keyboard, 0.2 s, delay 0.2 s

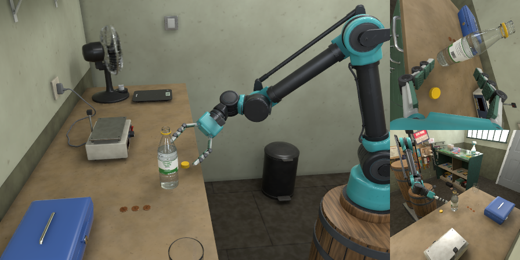R -50 565 976, -67 44 -60, -70 -64 31, 98. Camera 656, -1 44 90, 100 2 0

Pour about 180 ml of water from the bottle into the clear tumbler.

> a1 f1 s6 k13 e4 l2
